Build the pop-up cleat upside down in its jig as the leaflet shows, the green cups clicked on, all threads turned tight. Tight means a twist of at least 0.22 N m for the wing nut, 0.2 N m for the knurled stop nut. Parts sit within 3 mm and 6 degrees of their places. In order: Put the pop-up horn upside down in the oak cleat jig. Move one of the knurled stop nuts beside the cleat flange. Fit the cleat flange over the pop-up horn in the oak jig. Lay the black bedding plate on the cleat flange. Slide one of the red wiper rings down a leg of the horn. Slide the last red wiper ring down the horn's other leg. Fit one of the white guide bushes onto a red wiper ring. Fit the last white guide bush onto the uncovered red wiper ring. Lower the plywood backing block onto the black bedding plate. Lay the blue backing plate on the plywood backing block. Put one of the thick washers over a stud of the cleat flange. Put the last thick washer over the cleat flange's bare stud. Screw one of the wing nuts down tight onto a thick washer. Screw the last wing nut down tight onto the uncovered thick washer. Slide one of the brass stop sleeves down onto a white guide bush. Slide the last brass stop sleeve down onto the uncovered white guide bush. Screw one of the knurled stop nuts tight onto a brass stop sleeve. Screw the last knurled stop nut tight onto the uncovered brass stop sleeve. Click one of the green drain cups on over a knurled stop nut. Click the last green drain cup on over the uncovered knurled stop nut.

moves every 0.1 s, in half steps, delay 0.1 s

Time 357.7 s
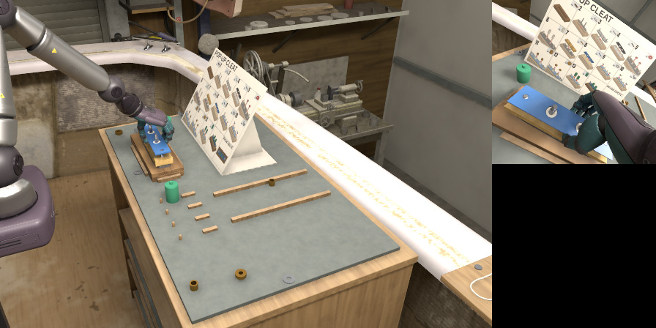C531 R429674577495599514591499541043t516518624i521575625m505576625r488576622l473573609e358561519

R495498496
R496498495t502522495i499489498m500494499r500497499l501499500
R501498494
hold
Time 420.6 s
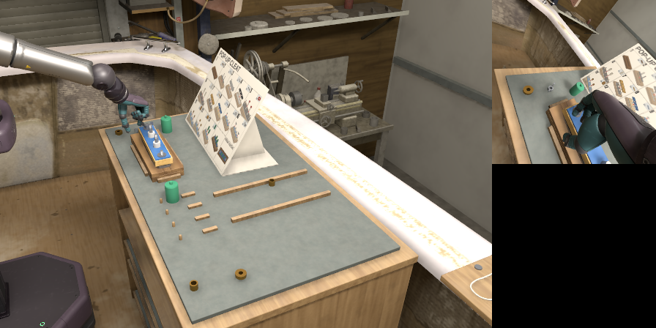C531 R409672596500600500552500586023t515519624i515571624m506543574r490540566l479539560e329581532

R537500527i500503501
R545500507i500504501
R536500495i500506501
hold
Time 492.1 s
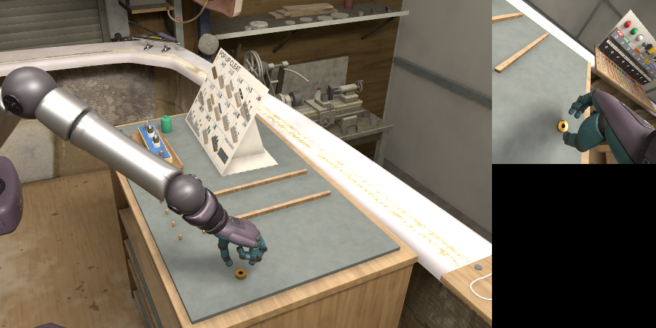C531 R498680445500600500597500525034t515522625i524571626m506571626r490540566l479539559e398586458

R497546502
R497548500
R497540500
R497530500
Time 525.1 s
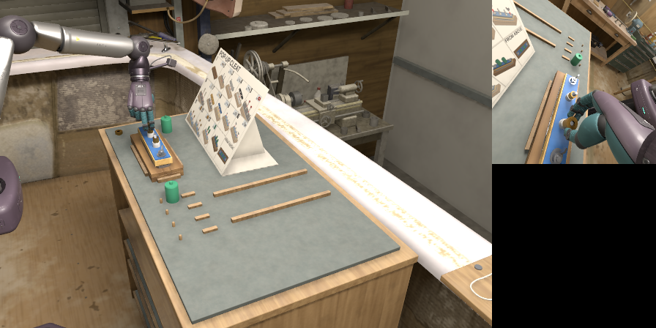C531 R424667588498599517512517402019t516529625i524562625m506563625r490543556l478542551e349587557

R500498497500482500500t500498500i500502500m500502500r500499500
R500498497500470500500t500496500i500504500m500504500
R502498499500446500500i500504500m500504500
R502498499500422500500i500503500
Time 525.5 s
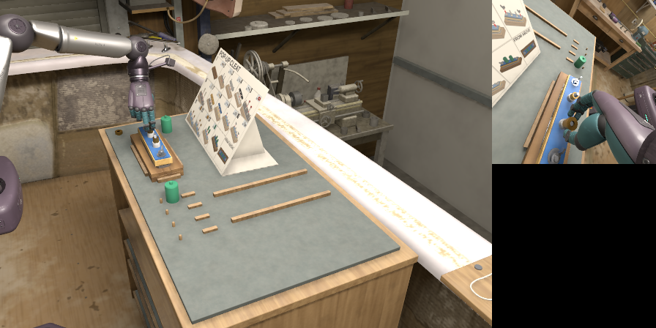C531 R424667588496599517523517404026t516525625i524565625m506567625r490542556l478542551e348586557

R502498499501392502500r500499502l500499501
R503498500501368502500t499500500i500502501r500499506l501498505
R501498502500350500500t499501500l500499503
R500498503502342499500l501498503
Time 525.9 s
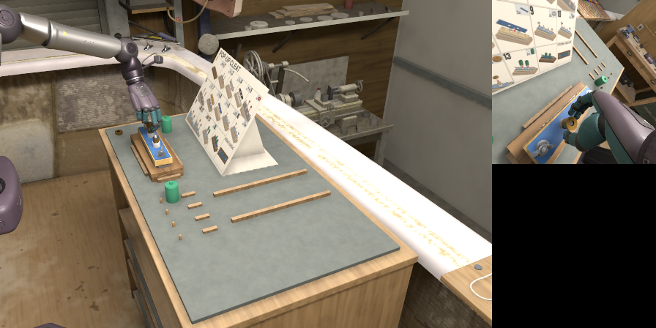C531 R424667588486598512571518432030t515524625i524568626m506568625r490541560l478540554e344578551

R500498503502340499500r500500502l501498503
R497498502502340499500r500500502
R497496502503346498500r500500502
R497496502503352498500r500500502l500500501
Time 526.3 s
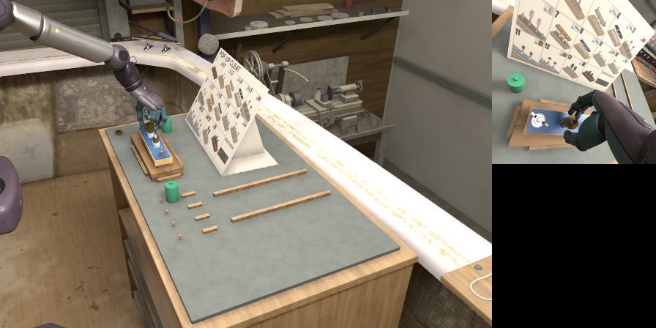C531 R424668588481598497598519510029t515525625i524569626m506568625r490541564l479538557e347567537

R498494501503358498500r500500502l500500501
R498494501503360498500
R498494501504360499500l500501501
R498492501504356499500
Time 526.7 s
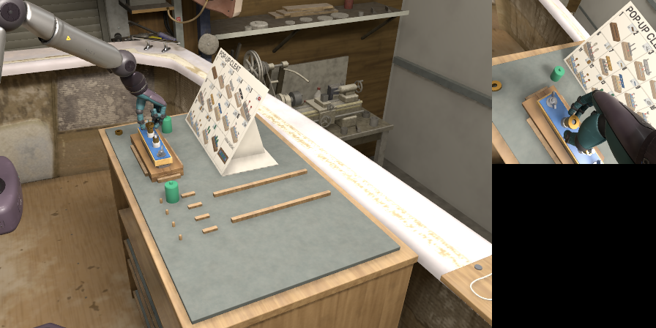C531 R423668588487598486569519569029t515525625i524569626m506568625r490540565l479538558e362562521

R497492500504352502500
R496494498504346502500
R496494498504342502500
R496494495502340503500
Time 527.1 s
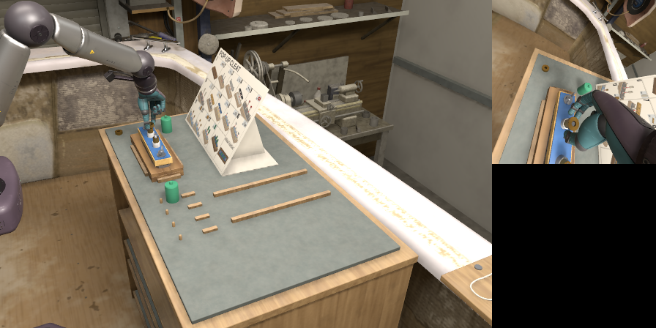C531 R423667589503598481489519597029t515525625i524569626m506568625r490541566l478539559e381567510

R497496492502340503500
R498496491501340504500
R498498491501340504500
R498498491500340503500
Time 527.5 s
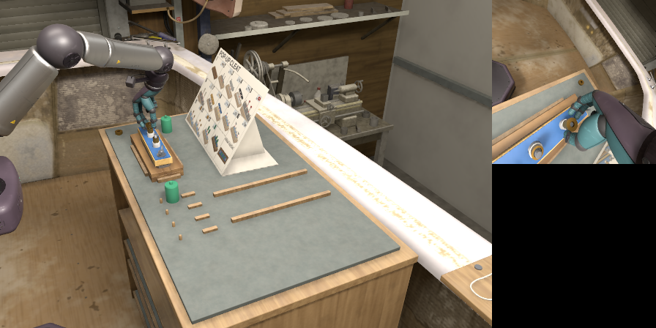C531 R423667589516598490418519554029t515524625i524569626m506568625r490541566l478539559e396580510

R498500491500350503500
R498498491497374502500
R500498493497406502500
R500498493497444502500
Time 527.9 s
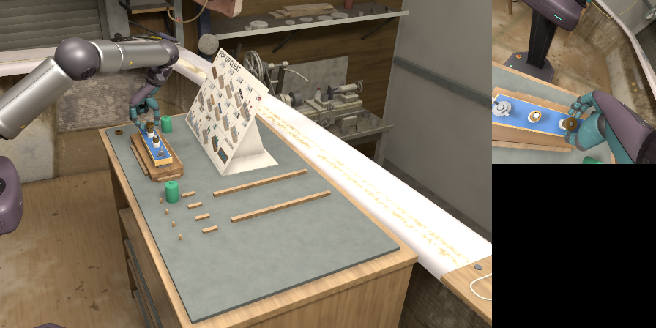C531 R423667589518598503402518488029t515524625i524569626m506568625r490541566l478539559e400590519

R499498496498472501500
hold
hold
hold
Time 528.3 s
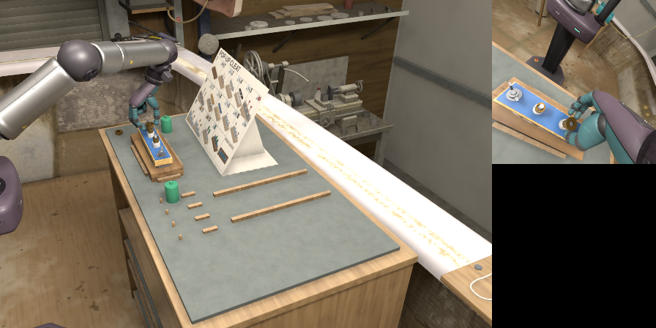C531 R423667588516599506408517464029t515524625i524569626m506568625r490541566l478539559e400592522

hold
R499498496t500506500i499493500m500495500
R499498496500502500500
R499498496500506500500t500501500i500493500m500495500
R498498497500512500500i500498499m500495499
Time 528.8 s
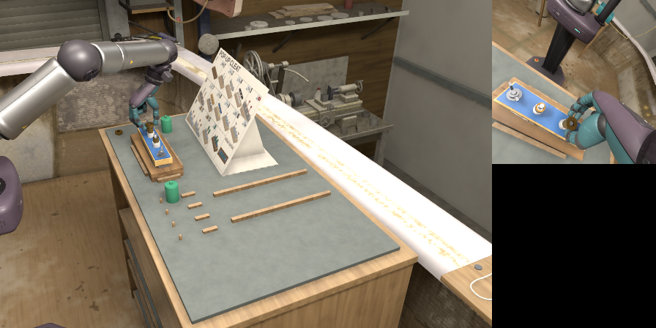C531 R423667588516599506408517464022t515527625i524564626m506565625r490541566l478539559e400592522

R498500497500532500500m500494500
R499500498502554499500m500498500
R500498500502588499500t501508498i500496499
R500498500500616500500t502513497i499494499m500498498r500500498l501500498
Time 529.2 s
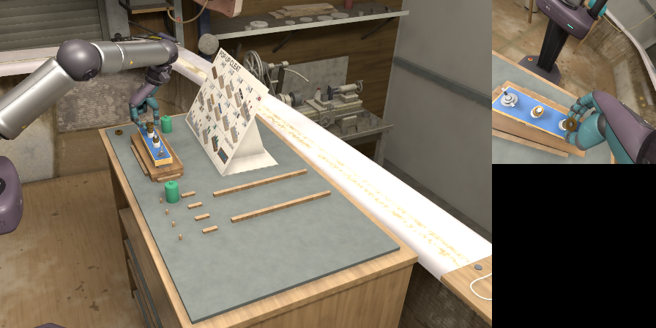C531 R423667588516599504405517473022t514524625i524562625m506561626r490541566l478539559e400591521

R501498502500636500500t502515496i499493498m500495497r500500497
R501498502500646500500t503514497m500494497r500500497l501500497
R501498502500650500500r500500497e455424449
R503498500502652499500r500500497l501500498
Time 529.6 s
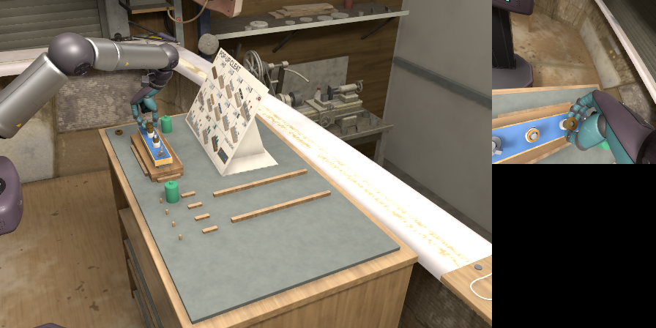C531 R423667589517598494407518531020t513527624i524561625m506562625r490541564l479539557e399584513

R504498499503652500500r500500497l500500498
R506498498502652499500
R505498496502652499500r500501497l500500498
R506498495502650499500
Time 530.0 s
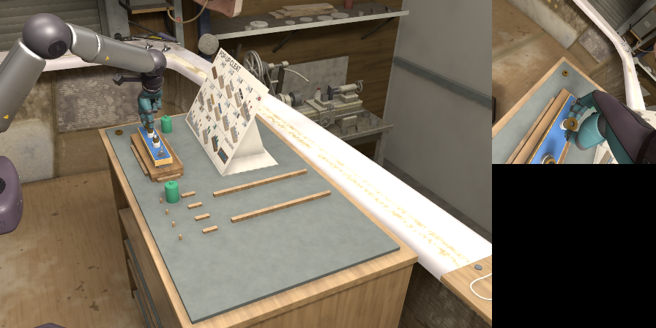C531 R423667589505598483467518593020t514527625i524561625m507562625r490540560l479539554e389572508

R505498494502646499500
R504498492502642499500t504513497r500501498l500501499
R504498492500640497500
R501498492500638497500
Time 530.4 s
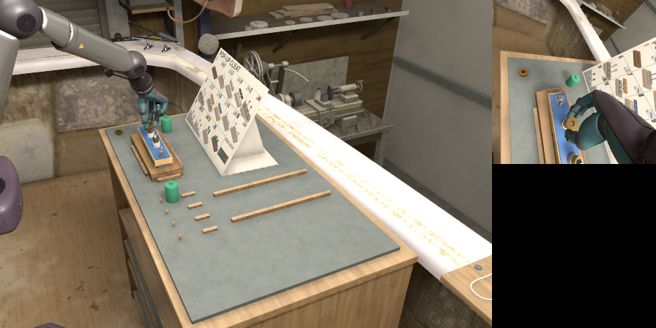C531 R424667589493598483535519592020t514527625i524561625m507563625r490541558l479539553e372563514

R501498492500640497500t503512497i498492498r499501499l500501499
R501498492499644498500
R498498491498648497500
R498498491498650497500
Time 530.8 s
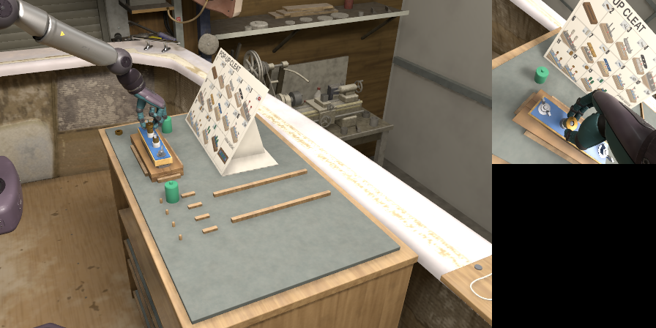C531 R424667589482598495592519535020t515527625i524562625m507562625r490543556l478541551e354563529

R497498492498650497500
R497498492496650498500
R495498494497650500500
R494498495497650500500t502511497i499493498m499495498l500501500
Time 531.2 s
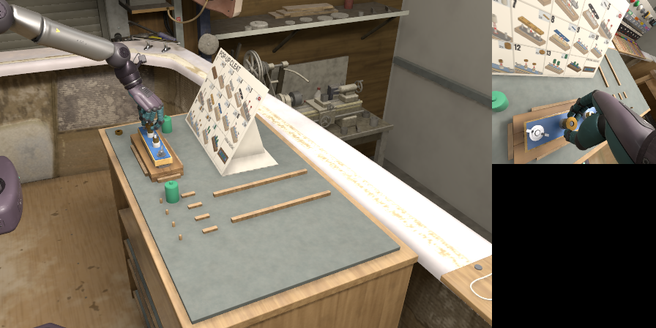C531 R424667588483598507592518466020t515527625i524561625m506562625r490543556l478541551e344571544

R494498495497636500500t502513497
R494498495498614501500e531566549
R494498495498580501500t502513497
R495498496500546500500t501509498i499494499m500496499
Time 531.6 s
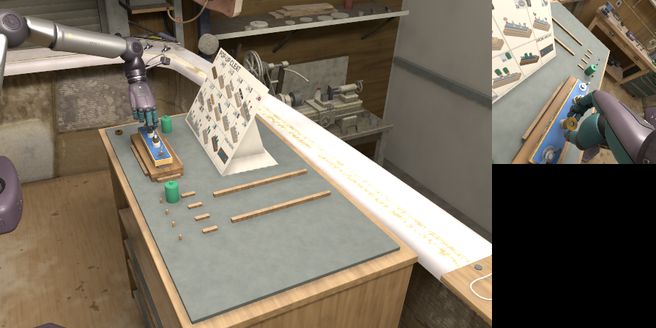C531 R424667588494598516535517408020t515527625i524561625m506562625r489543556l478542551e346583555

hold
R498498497i499494498
hold
hold
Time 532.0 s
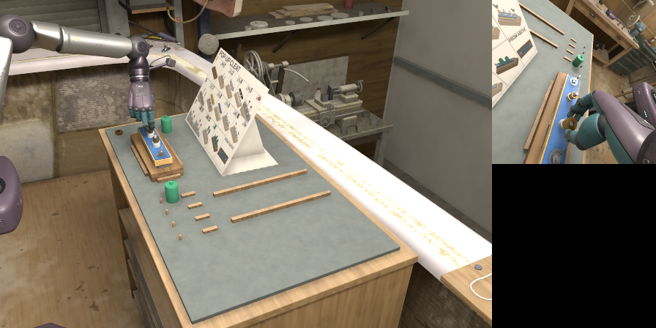C531 R424667588498599517516517403020t514527625i524561626m506562625r489543556l478542551e348586557

R499500498501496502500t501507499i499496499m500497499
R500498497501490502500t500502500i500499500m500499500
R500498497500482500500t500499500i500501500m500501500
R500498497500470500500t500497500i500503500m500504500
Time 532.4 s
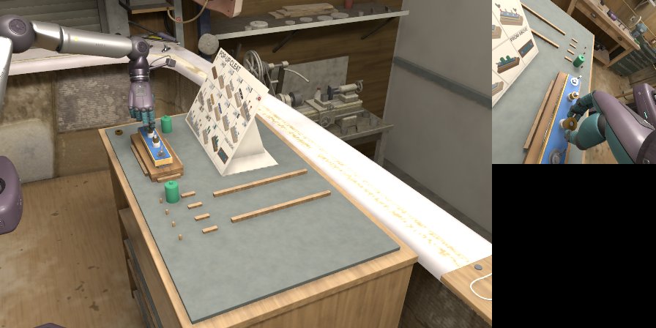C531 R424667588497598517518517403021t514526625i524562626m506562626r489543556l478542551e348586557

R499500498500446500500t500495500i500505500m500506500
R500498497500422500500
R502498499500392500500t501500500i500505500m500503500r500499502l500499501
R503498500502370499500t501502500r500499504l501498505
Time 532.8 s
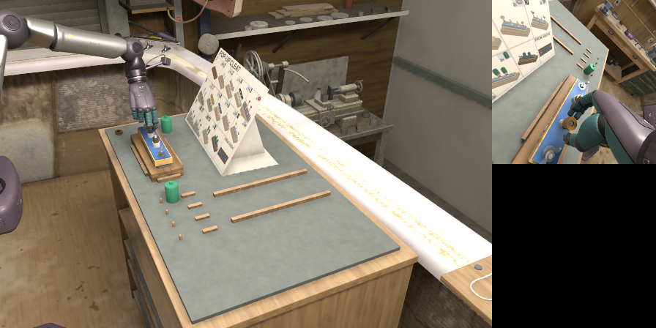C531 R424667588493598516540517410031t514521625i524566626m506568626r489543556l478542551e346583555

R501498502502354499500t501503500i499502500l501499503
R501498502502346499500r500499506l501498503
R500498503500344500500l501498503
R500498503502344499500i500499500r500499505
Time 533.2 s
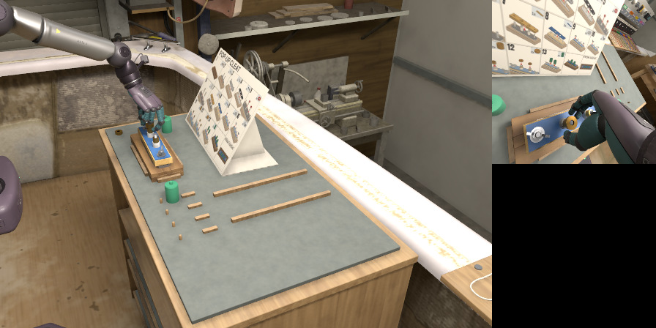C531 R424667588483598507590518460030t515524625i524569626m506569626r490541561l478540555e343572545

R497498502502350499500r500500502
R497496502503356498500r500500502l500500501
R498494501503360498500l500500501
R498494501503364498500
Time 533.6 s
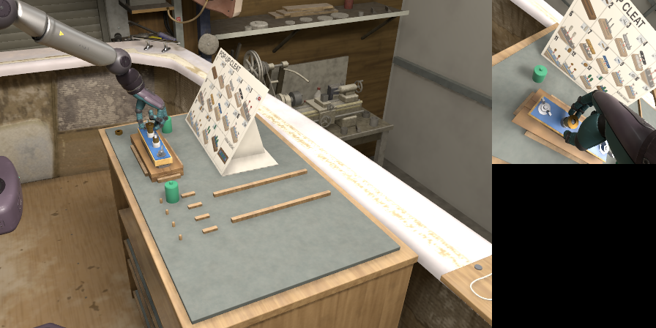C531 R424668588482598492590519539029t515524625i524569626m506569626r490540565l479538558e354563529

R497494500503362498500l501501501
R497492500504356499500
R497492500504350502500
R497492500504346502500
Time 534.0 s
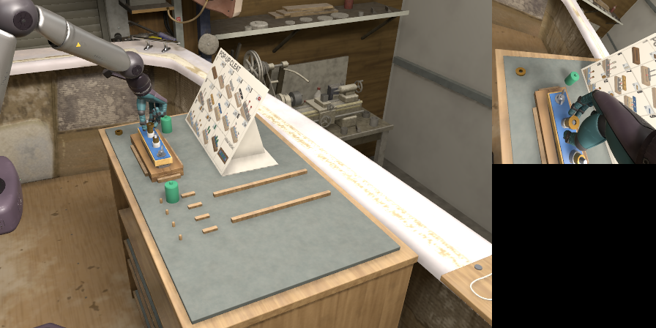C531 R423668589495598481530519593029t515524625i524568626m506569626r490541566l479539559e372563515

R498494497502344503500
R496494495502342503500
R497496492502342503500
R497498492501344504500
